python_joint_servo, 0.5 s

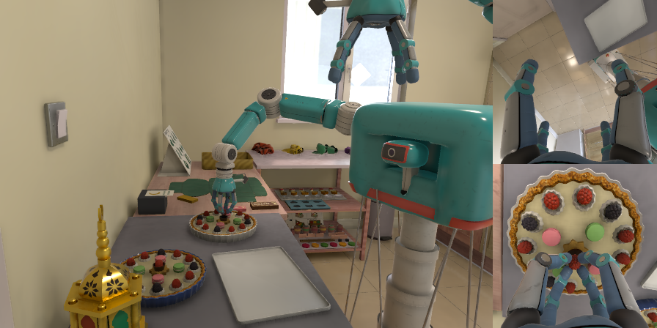R joints 83 79 -112 92 103 -52 -22, 442 -475 835, 0 0 -100, 71 70 0, 15, tips 0 -16 123, 15 0 123, 0 13 123, -14 0 123. L joints 124 43 -88 44 -62 115 -59, 523 220 1296, 0 0 -100, 0 -100 0, 126, tips 0 73 123, 73 0 123, 0 -73 123, -73 0 123. Torso joints 445. Base. Camera 952 605 1272, -47 -85 -21, -88 48 2
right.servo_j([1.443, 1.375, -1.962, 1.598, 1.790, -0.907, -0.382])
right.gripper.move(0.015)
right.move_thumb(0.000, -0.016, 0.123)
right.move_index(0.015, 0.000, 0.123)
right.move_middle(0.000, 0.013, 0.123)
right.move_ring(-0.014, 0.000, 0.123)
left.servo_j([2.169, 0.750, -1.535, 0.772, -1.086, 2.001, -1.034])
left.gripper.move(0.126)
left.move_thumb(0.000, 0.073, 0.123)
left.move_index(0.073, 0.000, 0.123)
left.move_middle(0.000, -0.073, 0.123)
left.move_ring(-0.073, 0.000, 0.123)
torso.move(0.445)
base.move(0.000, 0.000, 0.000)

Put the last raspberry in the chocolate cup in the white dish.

right.servo_j([1.424, 1.358, -1.961, 1.583, 1.786, -0.892, -0.380])
right.gripper.move(0.001)
right.move_thumb(0.000, -0.013, 0.121)
right.move_index(0.011, 0.000, 0.121)
right.move_middle(0.000, 0.008, 0.120)
right.move_ring(-0.009, 0.000, 0.121)
